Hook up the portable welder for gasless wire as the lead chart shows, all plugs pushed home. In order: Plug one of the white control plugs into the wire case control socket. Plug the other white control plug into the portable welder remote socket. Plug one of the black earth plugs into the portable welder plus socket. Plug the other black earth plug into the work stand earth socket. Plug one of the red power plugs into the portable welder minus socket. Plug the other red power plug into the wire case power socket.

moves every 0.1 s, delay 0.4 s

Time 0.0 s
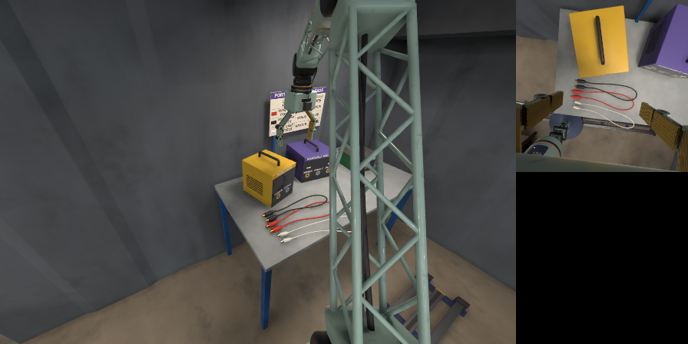C533 R547596468500600500587500549176e544473357

hold
B500497500
B500488500
B500475500
B500462500
B500453500
B500446500
B500441500
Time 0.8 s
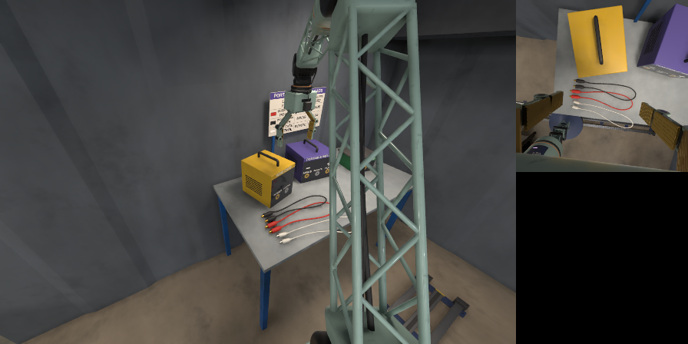C533 R548596468500600500587499549176e543473356

B500439500
B500441500
B500445500
B500451500
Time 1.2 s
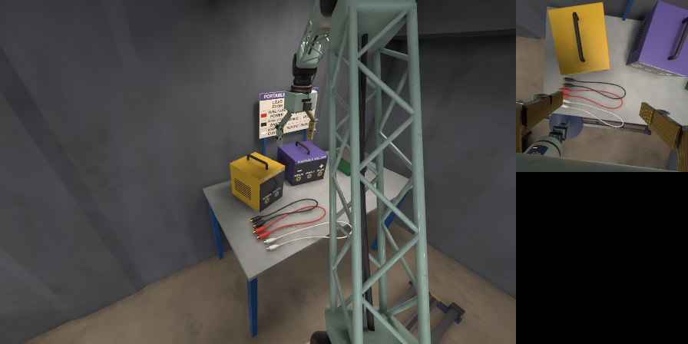C533 R548596468500600500587500549176e541473355

B500459500
B500470500
B501482500
hold
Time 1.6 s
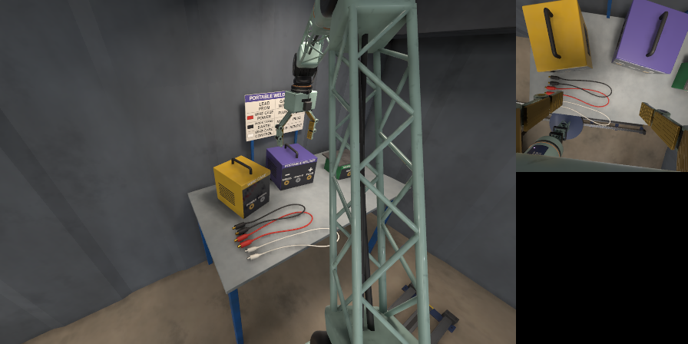C533 R547596468500600500587500549176e541473355

hold
hold
hold
hold
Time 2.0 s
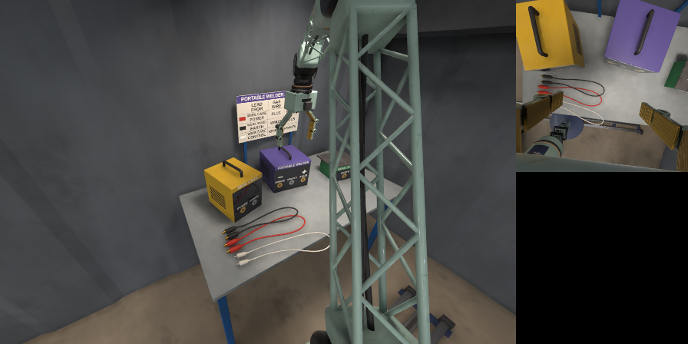C533 R547596468499600500587501549176e544473356

hold
R500501500
R500505500e500505500
R500511500e500512500
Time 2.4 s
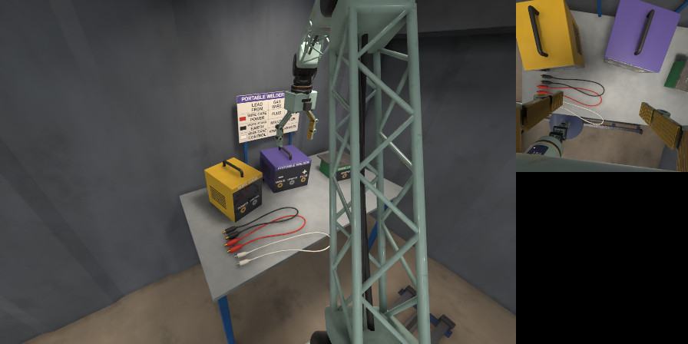C533 R547596468500600500587500549176e544473357

R500519500e500519500
R500524500e500522501
R500527500e500523501
R500525500e500522501
R500522500e500521500
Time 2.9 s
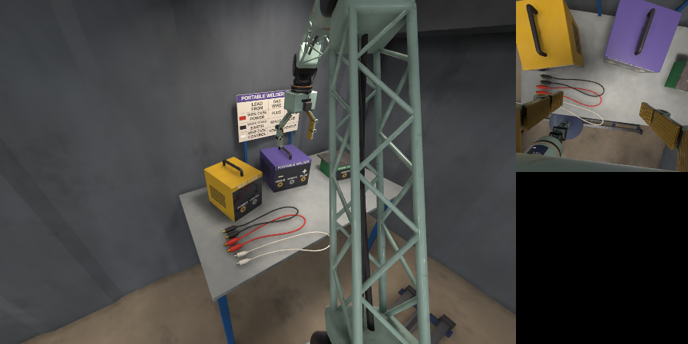C533 R547596468500600500587500549176e544473357

R500520500e500520500
R500520500e500520500
R500520500e500520500
R500520500e500520500
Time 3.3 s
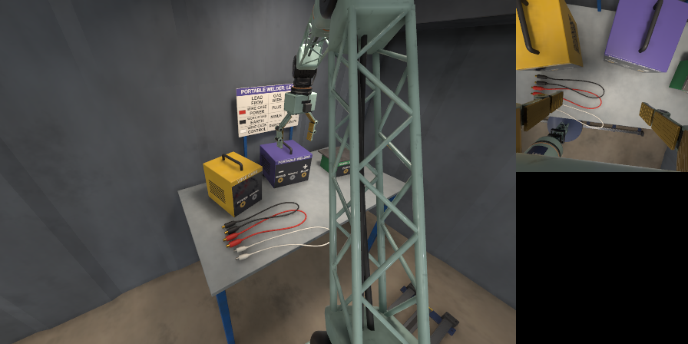C533 R547598468500600500587500549176e544473357

R500520500e500520500
R500519500e500520500
R500519500e500520499
R500515500e500520498
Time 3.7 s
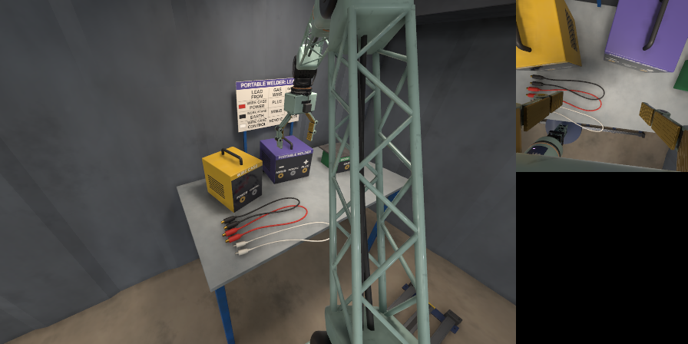C533 R547598468500600500587500549176e544473357

R500510500e500515498
hold
hold
R500500500
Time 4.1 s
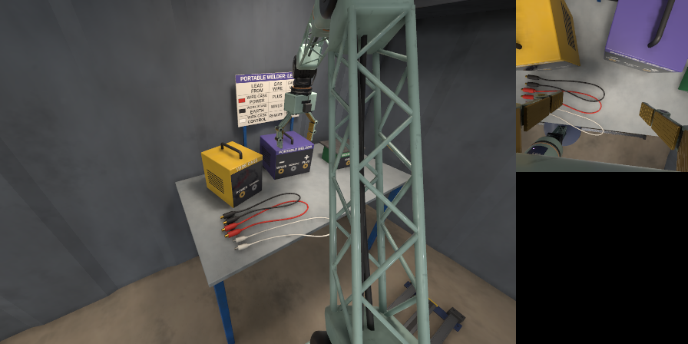C533 R547598468500600500587500549176e544473357

hold
hold
R493505490501496501486
R486510479502491502472
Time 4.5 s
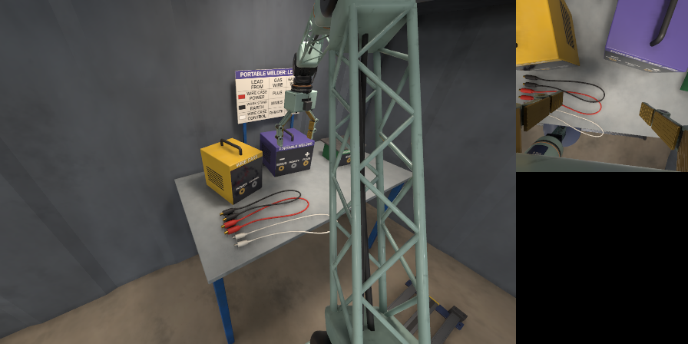C533 R547596468500600500587500549176e544473356

R479513468503487502500
R476515464503485502465
R474516461502484503500
R474516460502484504480
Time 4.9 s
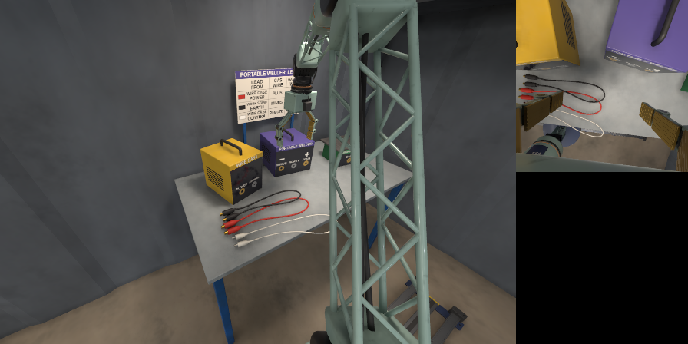C533 R546597467499600500586500551176e543472355

R474518460501483505500
R473517459501483505481
R474518460501483505500
R473517459500484505481
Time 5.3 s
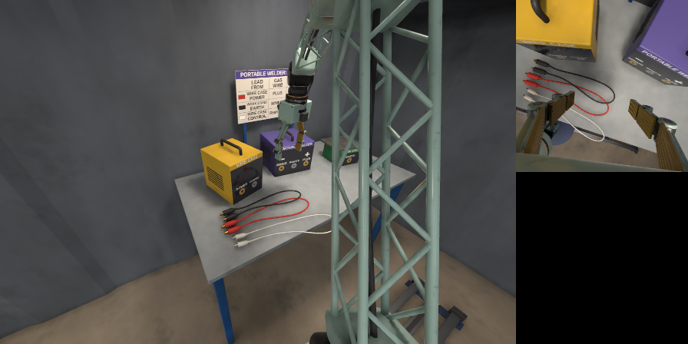C533 R537603452496600504573500568133e540464344

R473517460500484505500
R473517460499483505460
R474517460499483505460
R473518461499483506465
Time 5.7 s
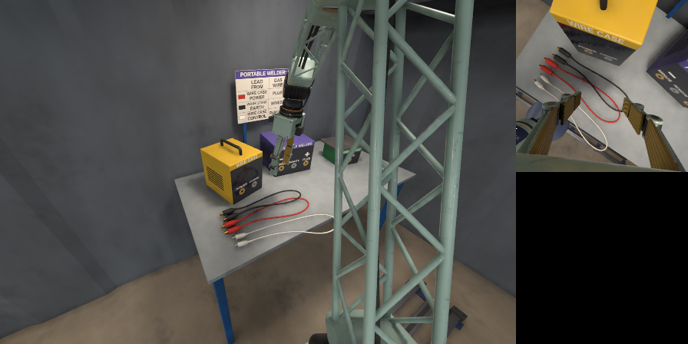C533 R525611435489599507553500585105e538459333

R474518460499483506500
R474518460498483506500
R473518459498483505500
R473517460498483505500
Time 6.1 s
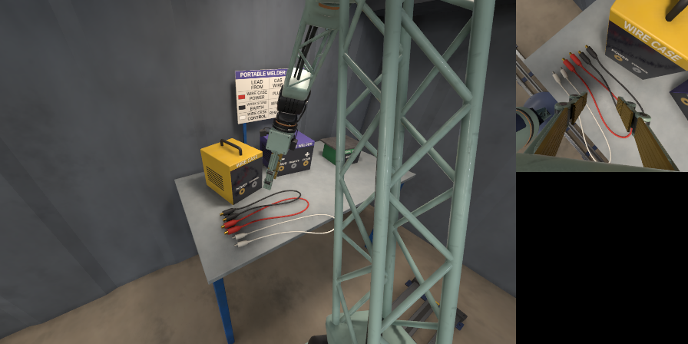C533 R514619417483598504531501595069e535456326

R472517460497483506500
R473517460497484506500
R475517462497484505500
R477515465497485505500
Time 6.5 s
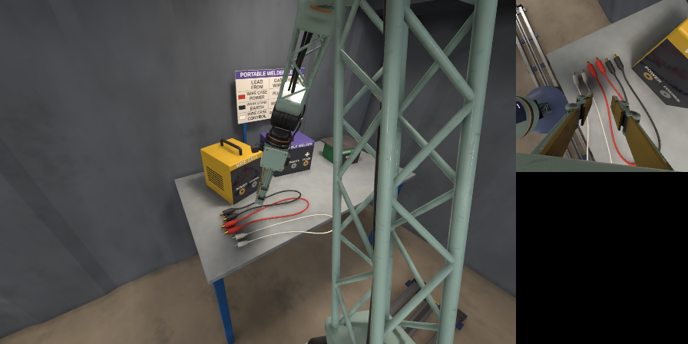C533 R502627400476597499506502600048e532455324

R480513473497488505500
R485509479497491504500
R492505489
hold
